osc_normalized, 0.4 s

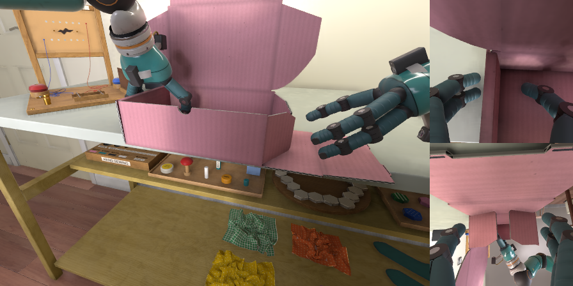R 514 -45 824, 1 84 -54, -100 2 0, 110, tips 0 -62 149, 12 65 148, -12 66 149. L 564 254 806, 50 2 -87, -2 -100 -4, 55, tips 0 36 139, 12 -36 141, -12 -36 140. Base. Head 17 25. Camera 183 27 935, 86 26 -43, 29 -96 0

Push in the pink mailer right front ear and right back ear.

[0.000, 0.000, 0.000, 0.000, 0.000, 0.000, -0.73, 0.000, 0.000, 0.000, 0.000, 0.000, 0.000, 0.000, -0.007, 0.001, 0.000, 0.000, 0.000, 0.000, 0.000, 0.000, -1.00, 0.000, 0.126, 0.001, 0.000, -0.120, 0.005, 0.000, -0.118, 0.005, 0.000, 0.000, 0.000, 0.000, 0.000]
